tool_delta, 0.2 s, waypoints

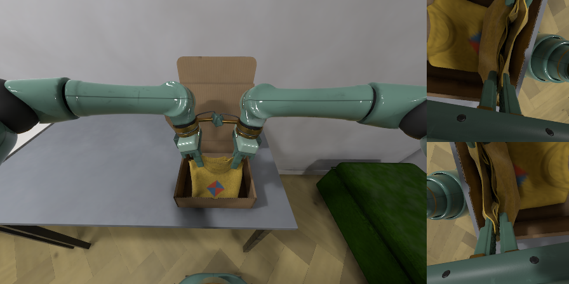R 68 377 278, -20 97 -14, 0 15 99, 8. L -42 372 281, 21 97 -14, 0 -14 -99, 6. Base. Head 0 45. Camera 558, 0 71 71, 100 0 0

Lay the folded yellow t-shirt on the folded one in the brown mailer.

R499513506500500500501 L499487507500500500497 E500500
